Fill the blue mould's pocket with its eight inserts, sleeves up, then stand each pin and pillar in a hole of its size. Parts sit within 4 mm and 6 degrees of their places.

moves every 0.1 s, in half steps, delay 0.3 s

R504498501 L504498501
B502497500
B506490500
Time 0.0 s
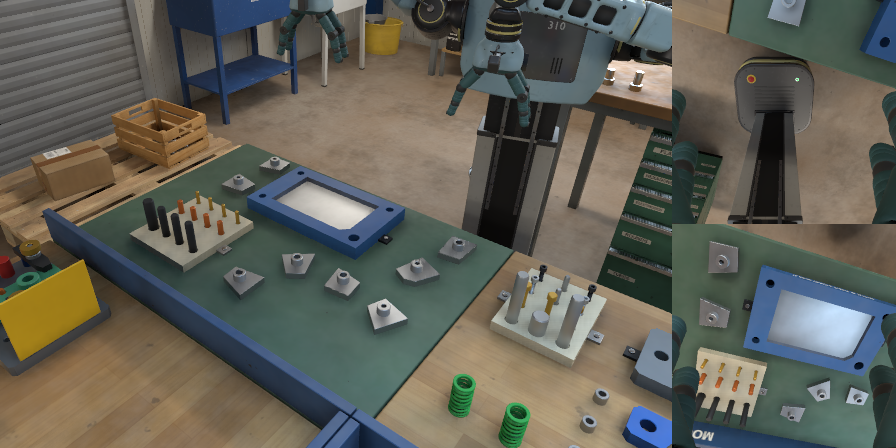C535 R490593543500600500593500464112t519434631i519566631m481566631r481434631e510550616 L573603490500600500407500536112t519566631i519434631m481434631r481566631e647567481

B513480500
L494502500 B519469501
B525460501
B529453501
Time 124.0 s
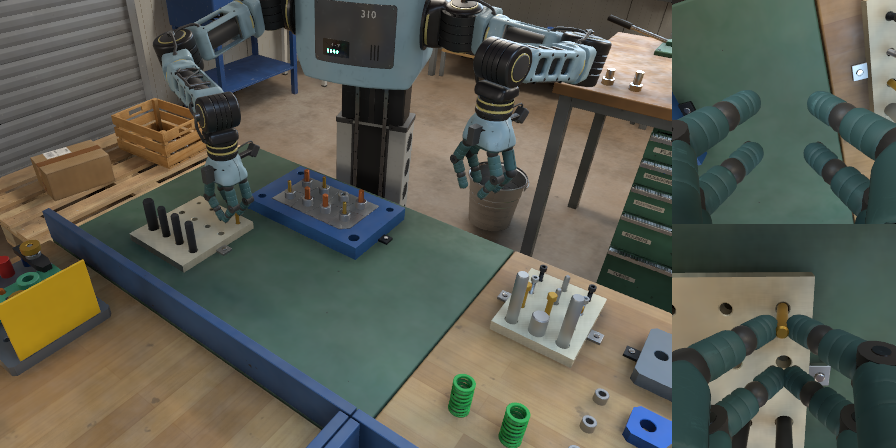C535 R448658488500600500579500439003t519489631i519509631m481506630r481494630e415600557 L567627463500600500559500419027t518521631i519478631m481479631r481521631e620587516

R603464535500514500500t500506497i500490495m500492496r500508496e524486473
R622484542501516499500t500507497i500489495m500490496r500509496
R631494544501518499500t500508497i500487494m500489495r500511495
R632500543501518499500
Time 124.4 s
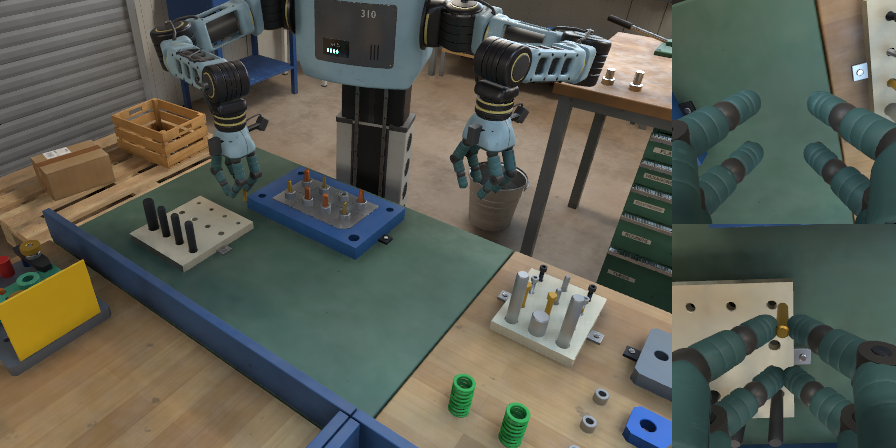C535 R455644490500600499577500436004t519489631i519509631m481506630r481493631e415594556 L567627463500600500559500419027t518521631i519478631m481479631r481521631e620587516

R631504544500518500500
R628514544500518500500
R621528543500516497500
R599534534500514497500
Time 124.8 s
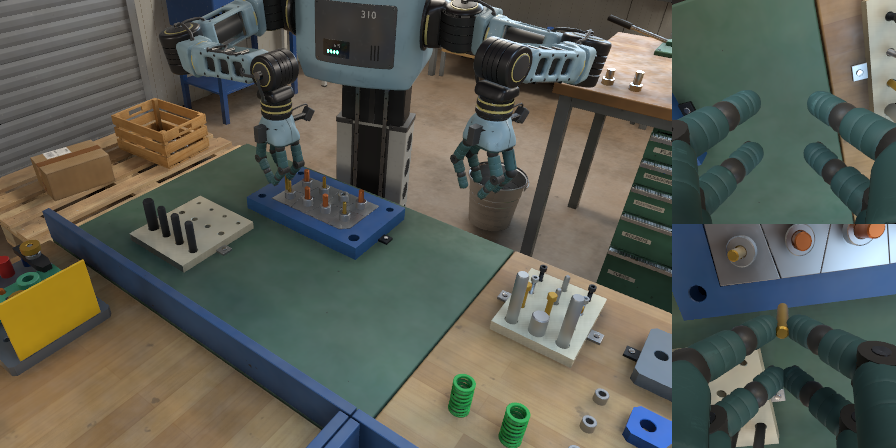C535 R477643497500600500570500429003t519490631i519509631m481505630r481494630e422595550 L567627463500600500559500419027t518521631i519478631m481479631r481521631e620587516

R569532525
R537520515500506500500
R514512508m500490495r500510495
Rt500505498i500492496m500494497r500506497
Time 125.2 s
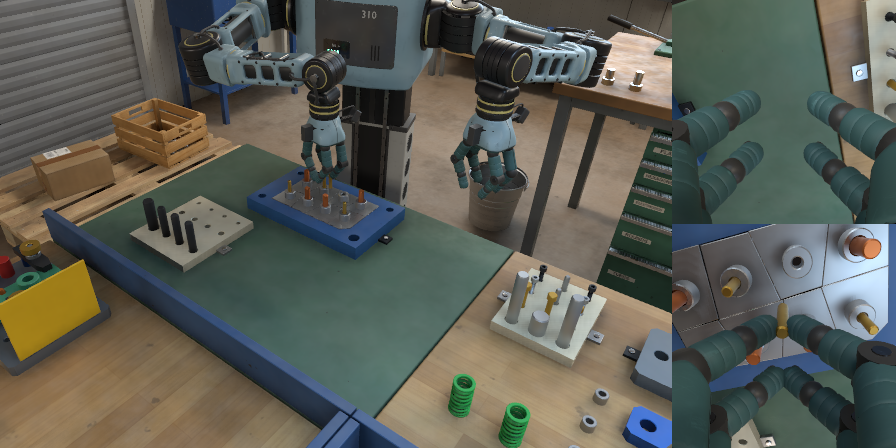C535 R498647505499600500562500422003t519490631i519509631m481505630r481494630e433598544 L567627463500600500559500419027t518521631i519478631m481479631r481521631e620587516

R500500503500500497500t500503499i500494498m500496498r500504498
hold
hold
R500500503
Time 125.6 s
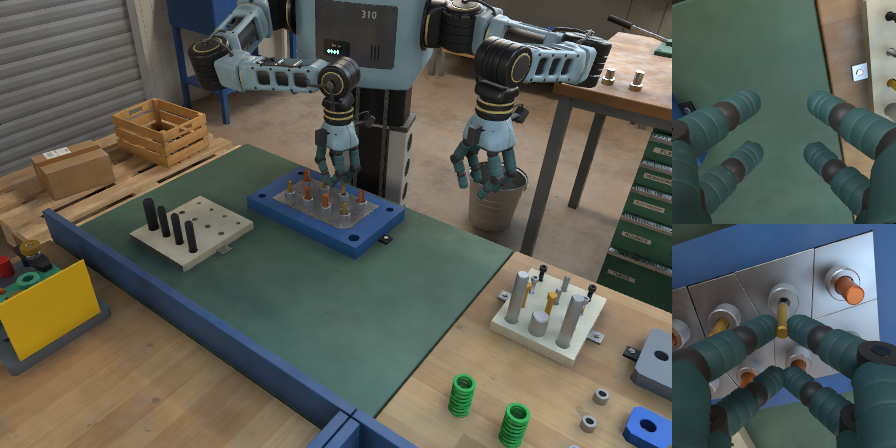C535 R503650506499600500560501420003t519490631i519509631m481505630r481494630e437600543 L567627463500600500559500419027t518521631i519478631m481479631r481521631e620587516

R500504503
R500512503
R500518503
R497520503
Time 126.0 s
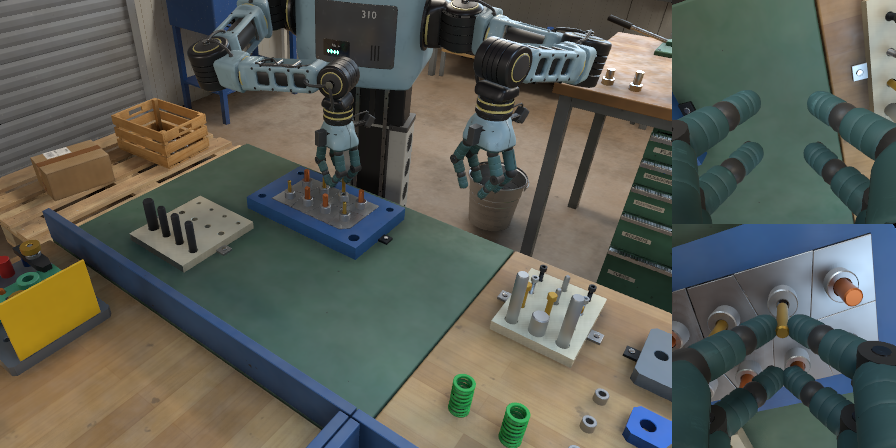C535 R504650506500600500560500420004t519489631i519509631m481506630r481493630e436600543 L567627463500600500559500419027t518521631i519478631m481479631r481521631e620587516

R497520503
R497518503
R500512503
R500506503
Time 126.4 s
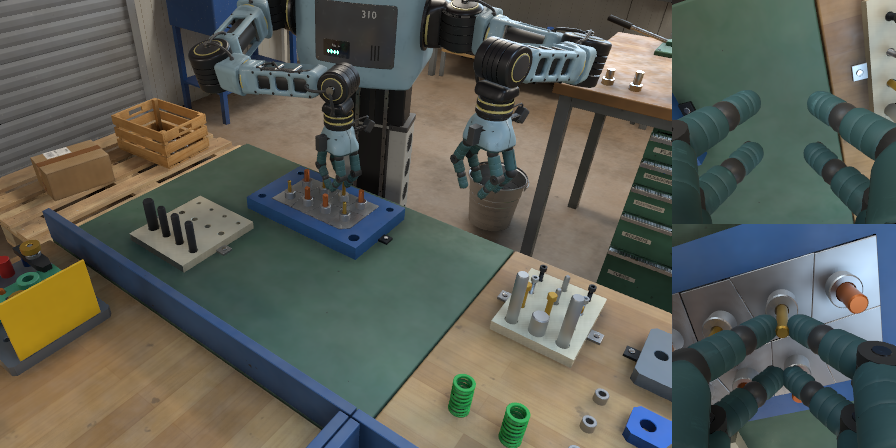C535 R504653506500600500560500420004t519489631i519509631m481506630r481493630e437601544 L567627463500600500559500419027t518521631i519478631m481479631r481521631e620587516

hold
hold
R499498501m500496498
R500492503t500501499i500497499m500498499r500502499
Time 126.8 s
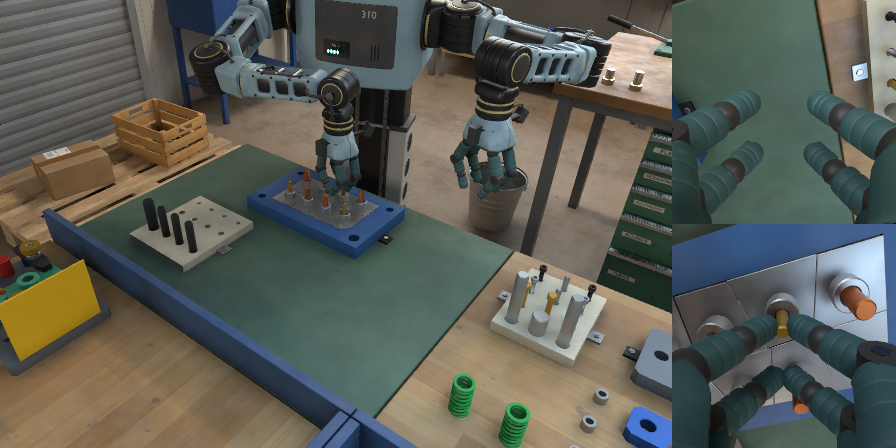C535 R504655506500600500560500420004t519489631i519509631m481506630r481493630e437603544 L567627463500600500559500419027t518521631i519478631m481479631r481521631e620587516

R500476503t500499500i500501500m500501500r500499500e501482496
R496458502500502500500t500497500i500503500m500503500r500497500
R479454494500516500500t500496500i500505500m500505500r500495500
R456462486500536500500t500493500i500508500m500509500r500492500
R424478473500562500500t500496500i500506500m500509500r500492500
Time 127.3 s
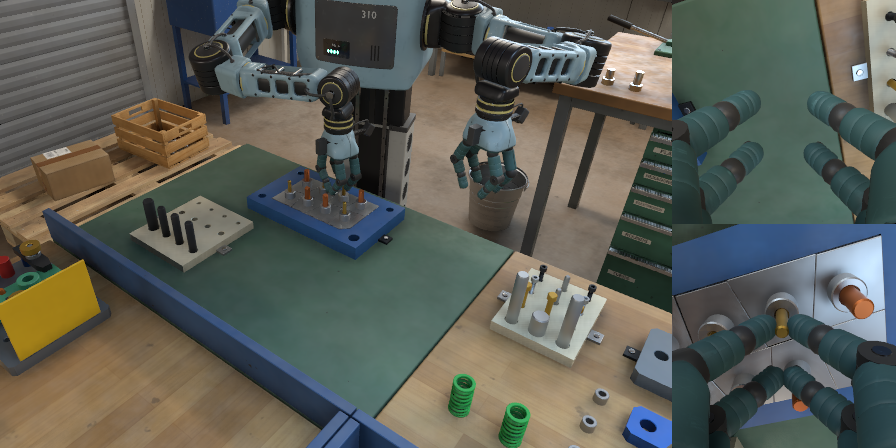C535 R504654506500600500560500420005t519488631i519510631m481506630r481493631e437602544 L567627463500600500559500419027t518521631i519478631m481479631r481521631e620587516

R398490463500584500500
R381496458500600500500
R375498456499608501500
R378498456499610501500e457498529
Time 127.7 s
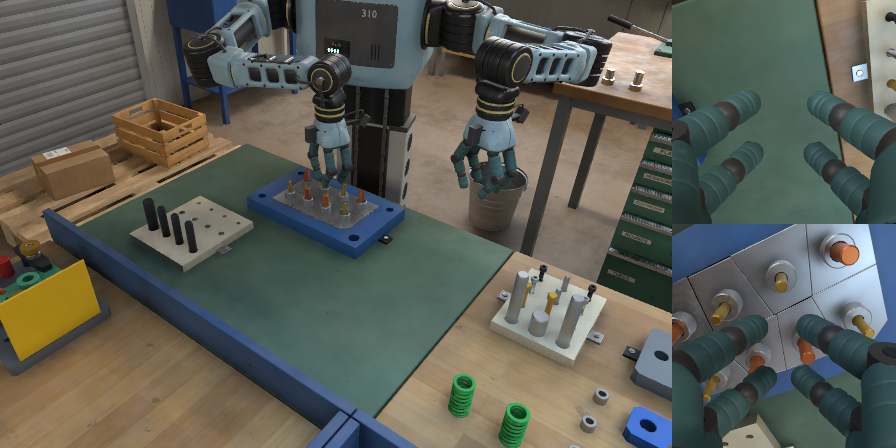C535 R498647504500600500544500410018t519482631i519516631m481514631r481486631e433599545 L567627463500600500559500419027t518521631i519478631m481479631r481521631e620587516

R381500456499608501500e466494523
R382500454500608500500m500500501e474492517
R383500453500608500500
R388498451499610501500
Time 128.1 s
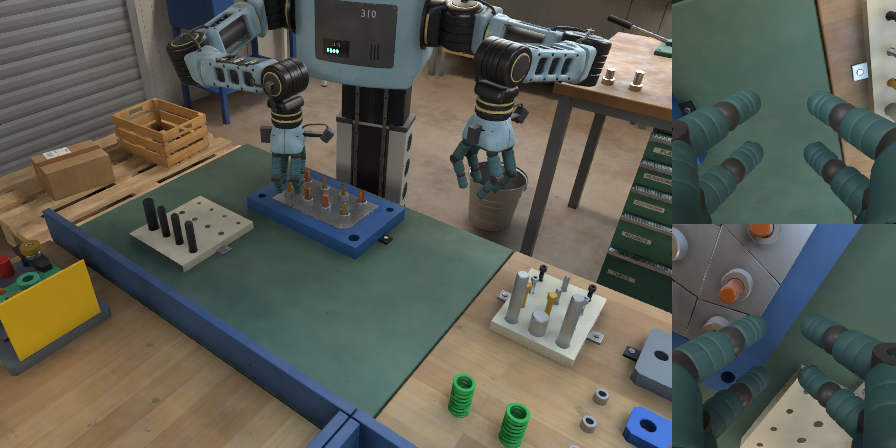C535 R476647495500600500482500402019t519482631i519518631m481517631r481483631e423599550 L567627463500600500559500419027t518521631i519478631m481479631r481521631e620587516

R390498451499608501500
R392498447499608501500
R396498445499604501500
R412500451499592501500
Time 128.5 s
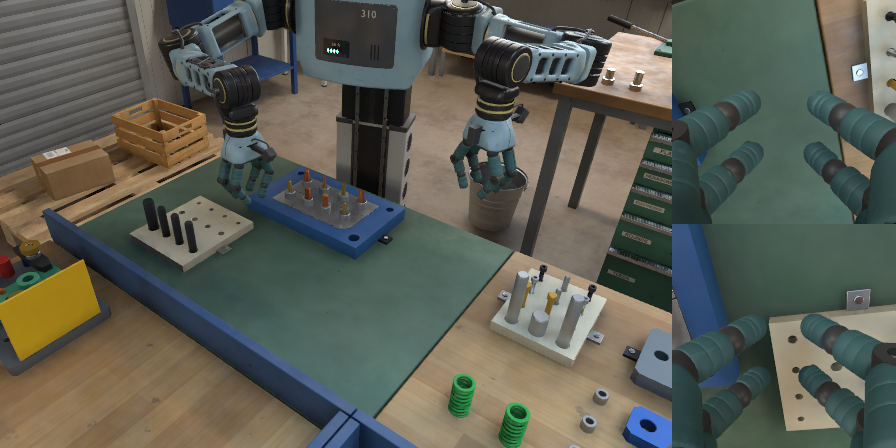C535 R456647486501600500425501434020t519482631i519518631m481517631r481483631e419598553 L567627463500600500559500419027t518521631i519478631m481479631r481521631e620587516

R429500462499574501500
R457508476499546501500
R478516488499524501500
R494528497
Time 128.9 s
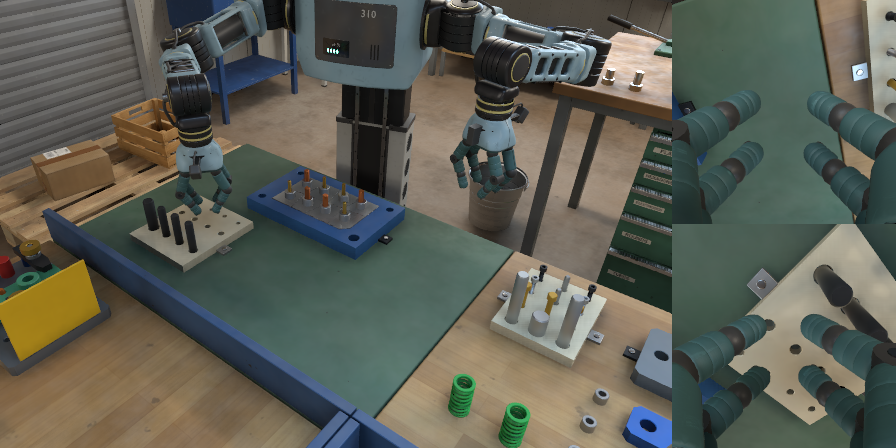C535 R438647476501600501400501492020t519482631i519518631m481517631r481483631e422597551 L567627463500600500559500419027t518521631i519478631m481479631r481521631e620587516

R499534501
R500526503
R500512503499498501500
hold
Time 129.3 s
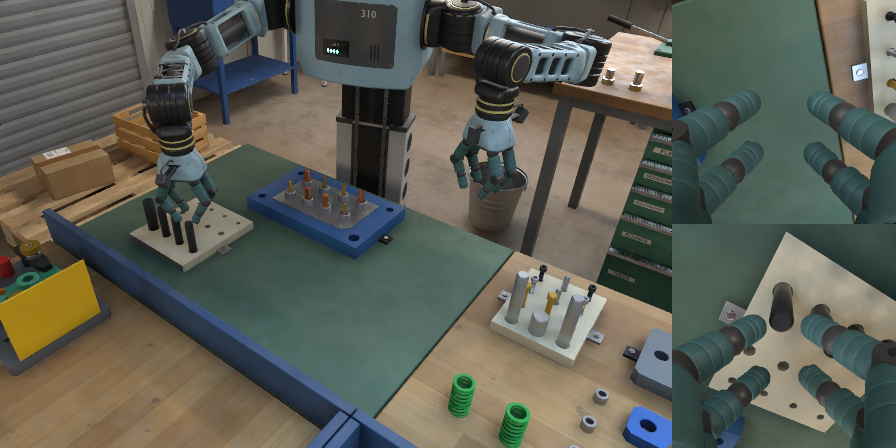C535 R432649472501600500401501514020t519482631i519518631m481517631r481483631e425597549 L567627463500600500559500419027t518521631i519478631m481479631r481521631e620587516

hold
hold
hold
Rt500505500i500494500m500494500r500504501
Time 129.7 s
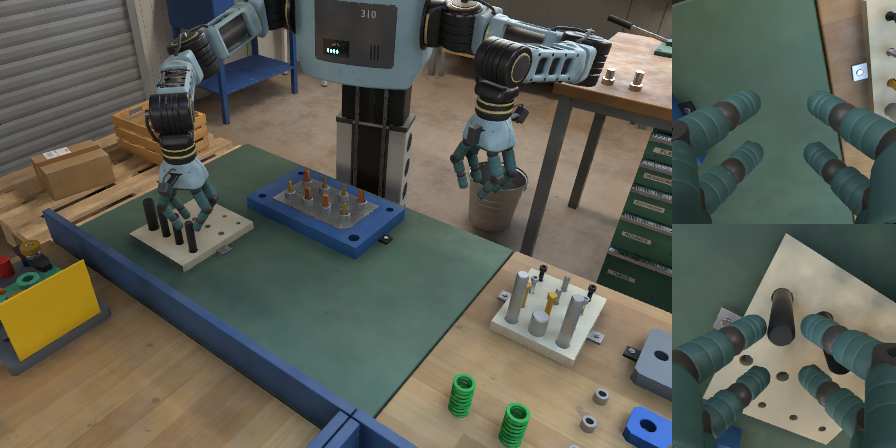C535 R432653472500600500401500513020t519482631i519518631m481517631r481483631e425598549 L567627463500600500559500419027t518521631i519478631m481479631r481521631e620587516

hold
R502498504t500505500m500494500
Rt499500500i500499500m500494500r500505500
Rm500494500r500506500
Ri500499499m500494500r500506500
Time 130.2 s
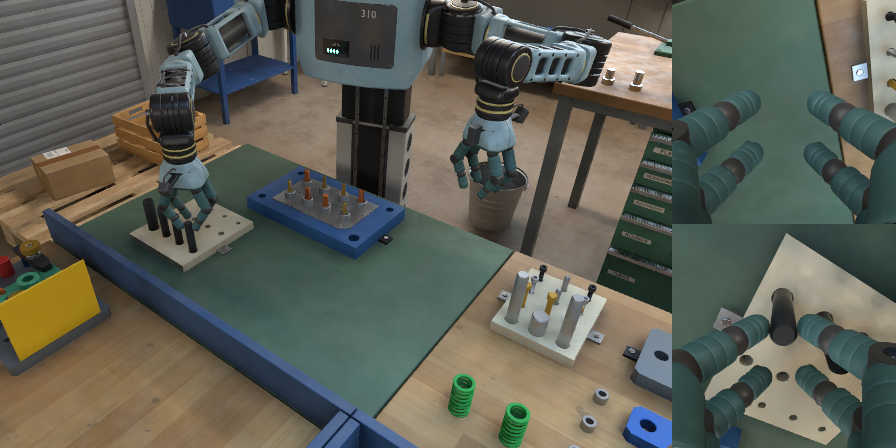C535 R432653472500600500401500513014t519485631i519515632m481514632r481485631e425598549 L567627463500600500559500419027t518521631i519478631m481479631r481521631e620587516

Rt501500500m500495500r500506500
Rt501502499i500497499m500498499r500502499
Rt501506498i500491497m500493497r500506497
Rt500510496i500485494m500487493r500512493
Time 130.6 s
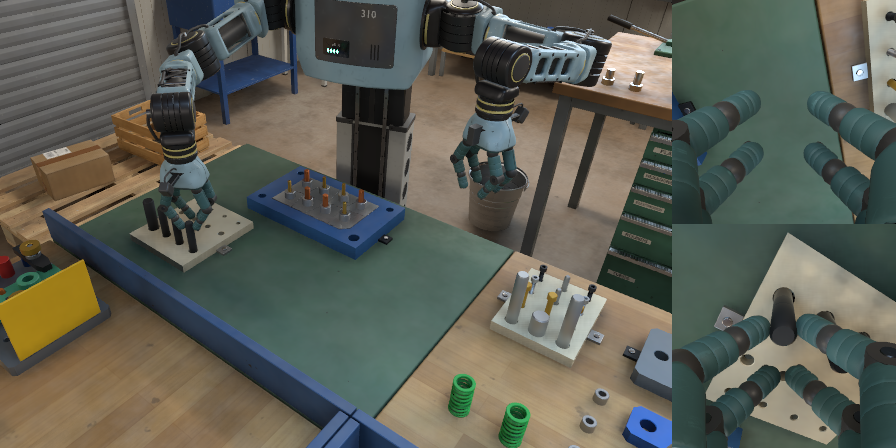C535 R432653472500600500401500513014t518484631i519515632m481507632r481491631e425598549 L567627463500600500559500419027t518521631i519478631m481479631r481521631e620587516

Rt500512495i500482492m500484491r500515492
hold
hold
Rt500510496
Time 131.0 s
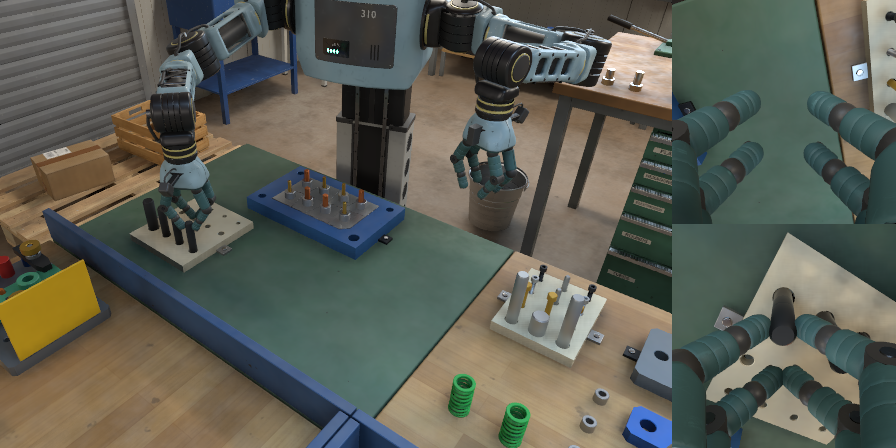C535 R432653472500600500401500513011t519486631i519513631m481505631r481493631e425598549 L567627463500600500559500419027t518521631i519478631m481479631r481521631e620587516

R499486504
R499466504e498480496
R502436504e496464496
R503404506
R517402511500490500500
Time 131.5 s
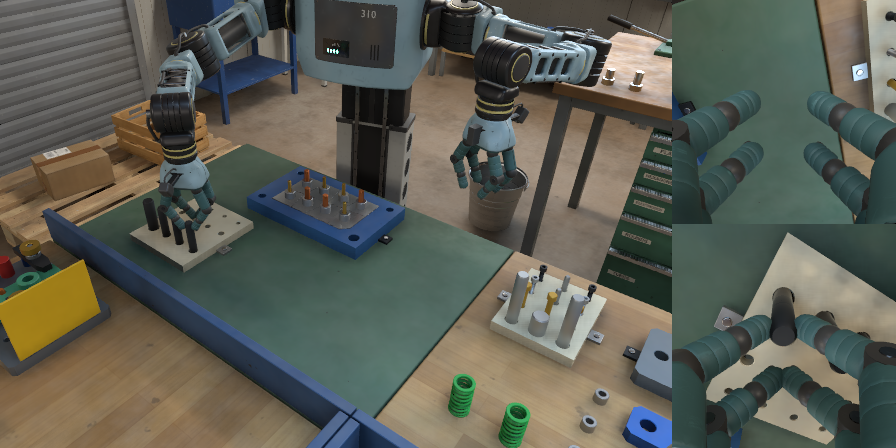C535 R432652472500600500401500513011t519486630i519513631m481504630r481493630e425598549 L567627463500600500559500419027t518521631i519478631m481479631r481521631e620587516

R540424518500478500500
R573458529500460500500
R602482537500446500500
R624494543501436499500
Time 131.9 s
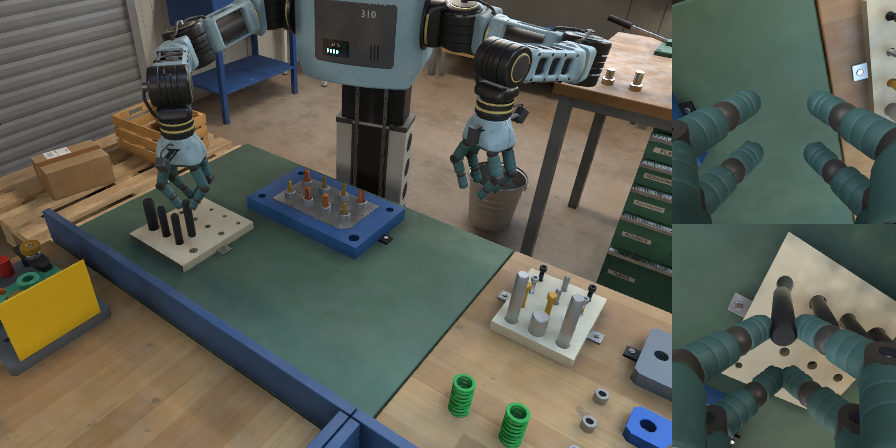C535 R433639472500600500401500512011t519486630i519513631m481504630r481493630e423592549 L567627463500600500559500419027t518521631i519478631m481479631r481521631e620587516

R632498545501432499500i501483492
R636498544501430499500i501483492
R636500544501428499500i501483492e536506479
R638500542501428499500i502483492e541498476
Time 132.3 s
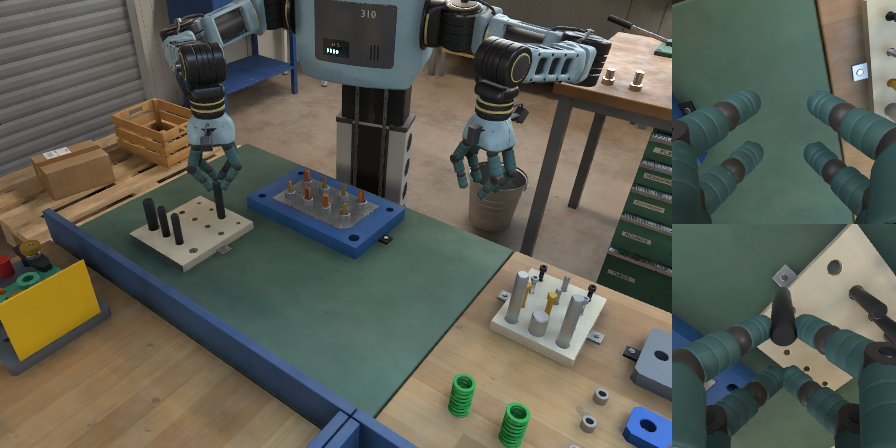C535 R449633478499600499401499483011t519486630i519513631m481504630r481493630e423592549 L567627463500600500559500419027t518521631i519478631m481479631r481521631e620587516

R638500542501428499500i502483492e551496471
R636500541501430499500i502483492
R638500539501430499500i502483492
R638500539500430497500i502483492
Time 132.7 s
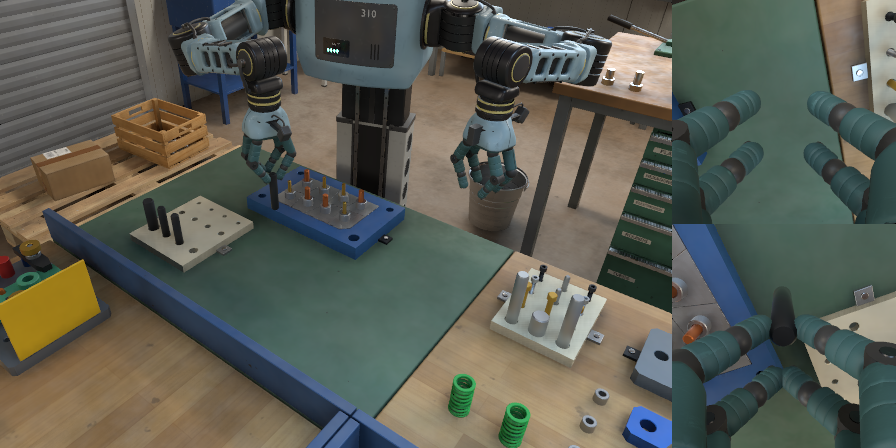C535 R473633486499600500418499443010t519486630i519513631m481504630r481493630e428593546 L567627463500600500559500419027t518521631i519478631m481479631r481521631e620587516

R639502538500430497500i502483492
R636516538499430499500i502483492
R633540535499434499500i502483492
R615556532499442499500i502483492
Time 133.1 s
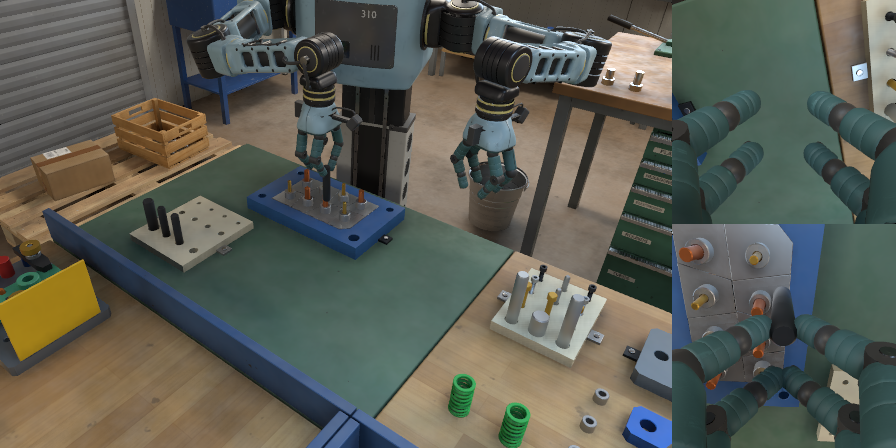C535 R497634493499600500449500414010t519486630i519513631m481504630r481493630e440593541 L567627463500600500559500419027t518521631i519478631m481479631r481521631e620587516

R586556525500458497500i502483492
R550540516500474497500i502483492
R522522509i503483492
R506506505499496499500i503483492
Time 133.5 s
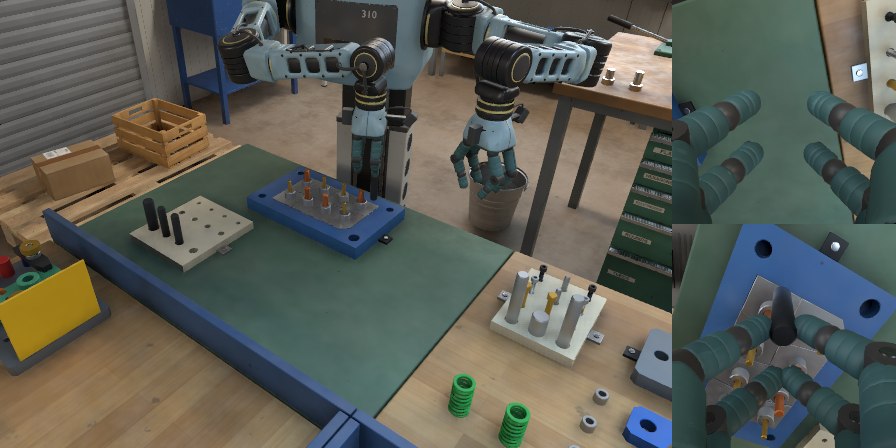C535 R521639499499600500488500401010t519486630i519513631m481504630r481493630e456595538 L567627463500600500559500419027t518521631i519478631m481479631r481521631e620587516

Ri503483492
Rt499510496i503483492
R499498501i503483492
R499502501i503483492
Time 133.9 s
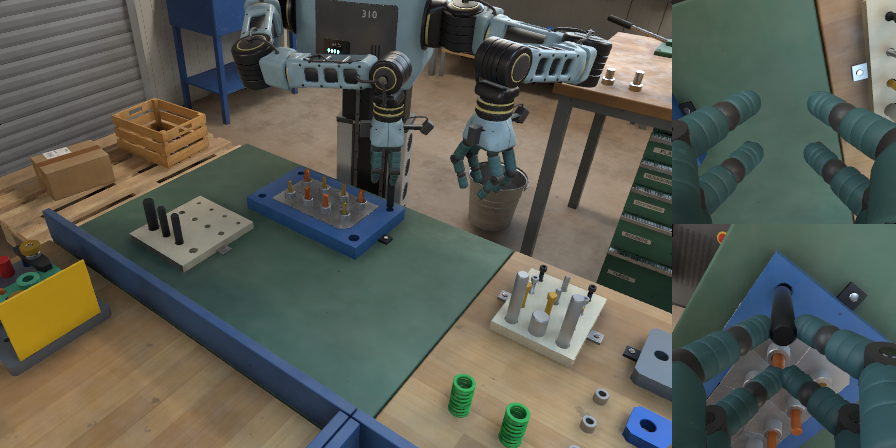C535 R528645501500600500500500400010t519486630i519513631m481504630r481493630e461597538 L567627463500600500559500419027t518521631i519478631m481479631r481521631e620587516

R497506500i503483492
R497512500i503483492
R497520500i503483492
R499526501i503483492
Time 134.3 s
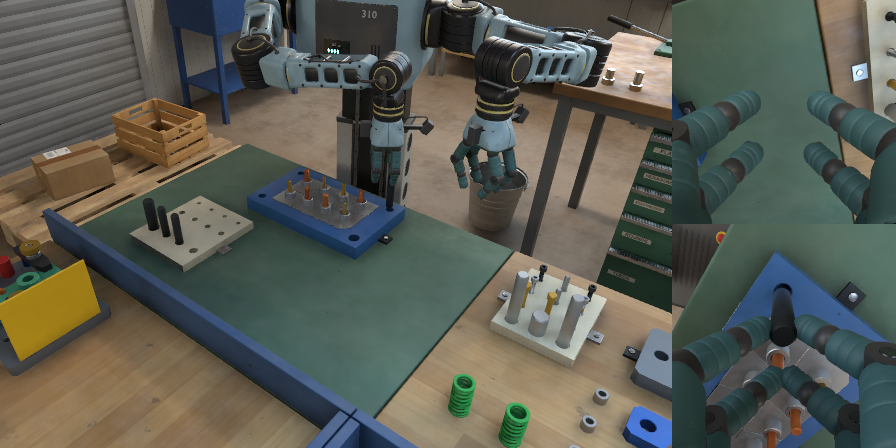C535 R528645501500600500500500400010t518486630i519513631m481504630r481493630e461597538 L567627463500600500559500419027t518521631i519478631m481479631r481521631e620587516

R499528504i503483492
R499524504i503483492
R497516503i503483492
R499510501i503483492e503498500
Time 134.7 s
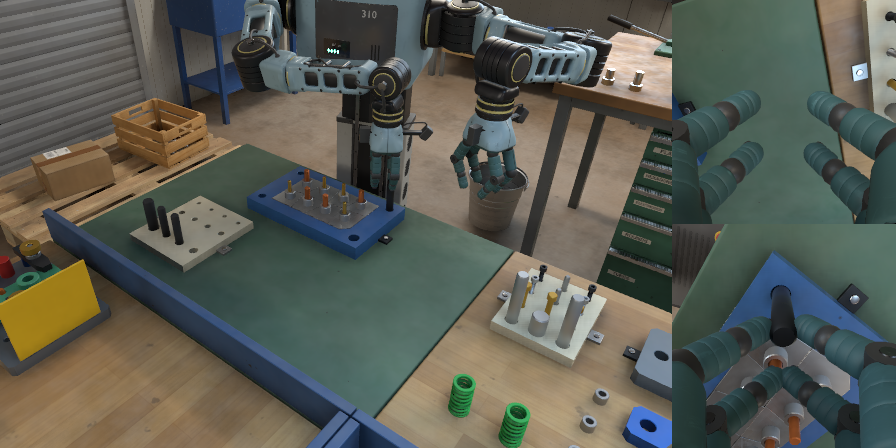C535 R528648500500600500500500400010t518486630i519513631m481504630r481493630e461599538 L567627463500600500559500419027t518521631i519478631m481479631r481521631e620587516

Ri503483492
Ri503483492
Ri503483492
R497500503i503483492
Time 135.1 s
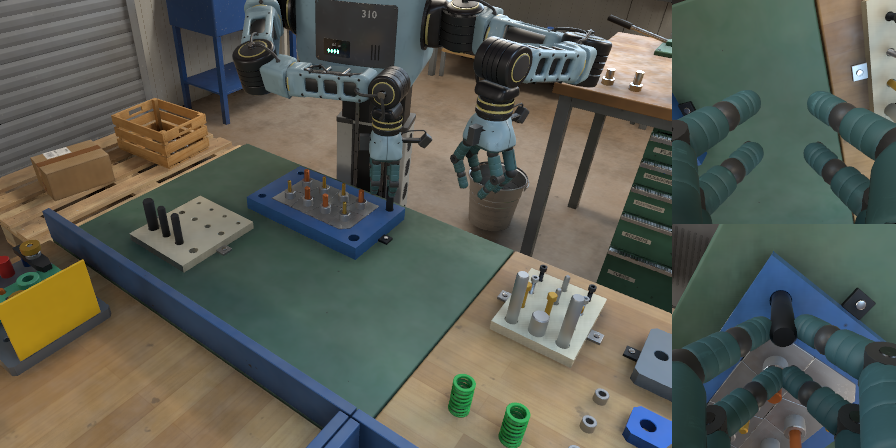C535 R528652500500600500500500400010t518486630i519513631m481504630r481493630e461600539 L567627463500600500559500419027t518521631i519478631m481479631r481521631e620587516

Ri503483492
Ri503483492
Rt500505499i502491497m500493497r500507497
R500498503t500500499i500499500m500499500r500499500
R501488501t500498500i500502500m500502500r500498500
R500472500t500496500i500504500m500504500r500496500
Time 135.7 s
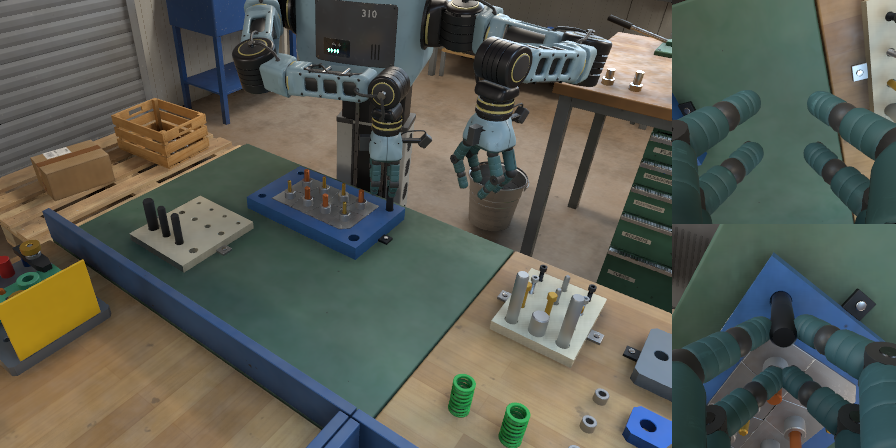C535 R528652500500600500500500400011t518486630i519513631m481504630r481493630e461599539 L567627463500600500559500419027t518521631i519478631m481479631r481521631e620587516

R499464501t500496500i500504500m500504500r500497500
R497470503r500497500
R485482502500498500500t501500500i500501500m500509500r500494500
R462492495500496500500r500494500
R427498485500492500500m500507500
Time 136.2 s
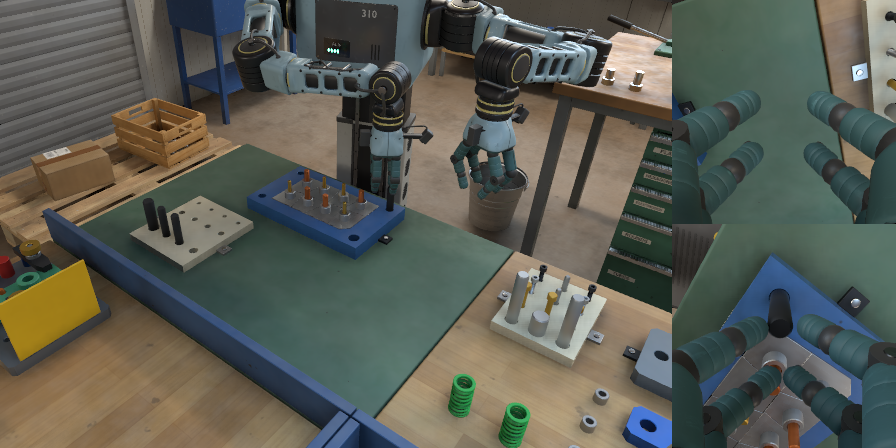C535 R528649500500600500500500400018t518482631i519516631m481508631r481490631e461598538 L567627463500600500559500419027t518521631i519478631m481479631r481521631e620587516

R391500476500490500500m500504500
R364500470500486500500r500498500
R352498469501486501500e403490522
R347498468501484501500
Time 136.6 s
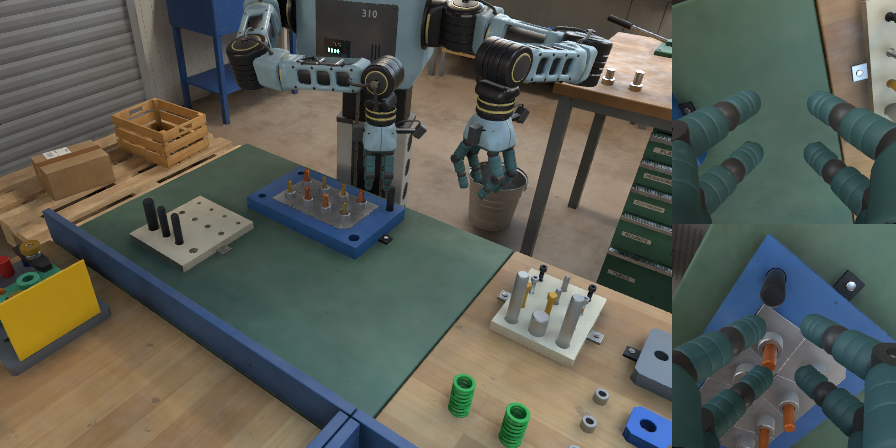C535 R522647499500600500502500400019t519482631i519518631m481515631r481484631e456597538 L567627463500600500559500419027t518521631i519478631m481479631r481521631e620587516

R349498467501484501500
R349498467500484500500
R349500467499484501500
R347500468499486501500
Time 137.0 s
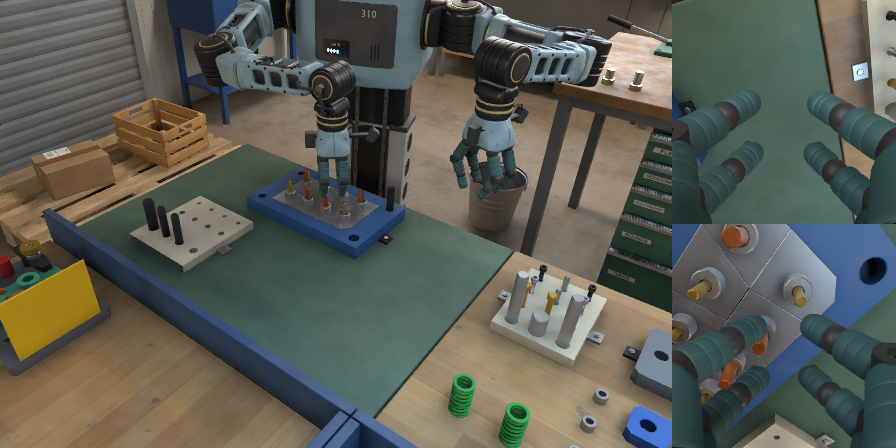C535 R497647492500600500511500401019t519482631i519517631m481517631r481482631e439597542 L567627463500600500559500419027t518521631i519478631m481479631r481521631e620587516

R347500468500486503500
R349498467501484501500
R349498467500484500500
R349498467499484501500e483482509
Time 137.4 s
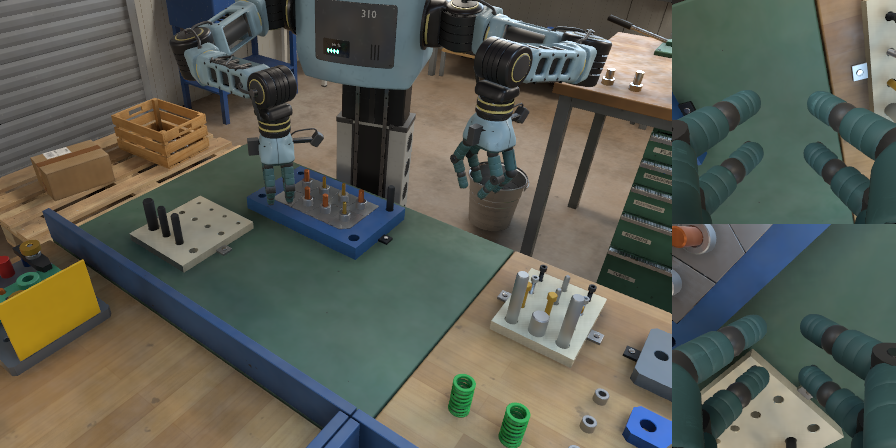C535 R471647485501600500520500402019t519482631i519517631m481517631r481482631e426596548 L567627463500600500559500419027t518521631i519478631m481479631r481521631e620587516

R349498467499484501500
R360498469499486501500
R381500475499488501500
R416504482497492503500
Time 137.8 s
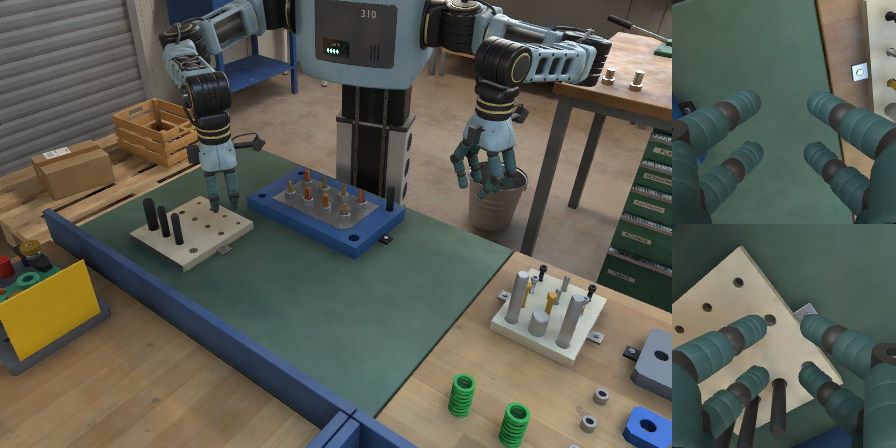C535 R444647478501600501530500404019t519482631i519517631m481517631r481482631e420594552 L567627463500600500559500419027t518521631i519478631m481479631r481521631e620587516

R451512491
R480522498
R496532502
R500530503
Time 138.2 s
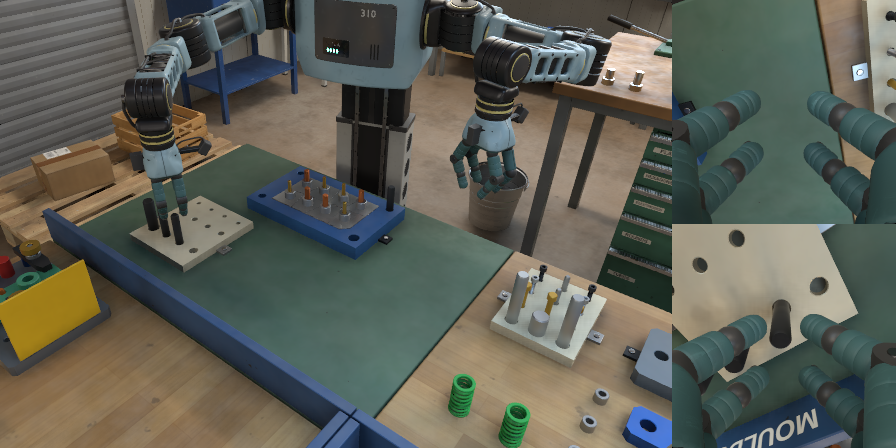C535 R422647473501600500537500407019t519482631i519517631m481517631r481482631e422592550 L567627463500600500559500419027t518521631i519478631m481479631r481521631e620587516

R500520503500498500500
hold
hold
R502498504
